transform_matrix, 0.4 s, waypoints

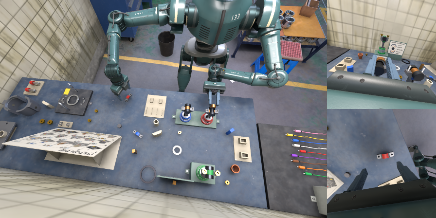R 402 -495 919, 2 0 -100, -95 32 -2, 84. L 456 23 1002, 100 -1 0, -1 -100 -3, 27. Base. Camera 827 -167 1697, -40 -9 -91, -13 99 -4
right matrix: -0.317 -0.948 0.018 0.402 -0.948 0.318 0.002 -0.495 -0.007 -0.017 -1.000 0.919; gripper: 0.084
left matrix: -0.004 -0.013 1.000 0.456 -0.033 -0.999 -0.013 0.023 0.999 -0.033 0.003 1.002; gripper: 0.027
base: 0.000 0.000 0.000

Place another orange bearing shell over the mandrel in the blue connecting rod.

right matrix: -0.348 -0.938 -0.010 0.390 -0.937 0.348 -0.009 -0.498 0.012 0.007 -1.000 0.896
left matrix: -0.004 -0.013 1.000 0.456 -0.033 -0.999 -0.013 0.023 0.999 -0.033 0.004 1.002; gripper: 0.024
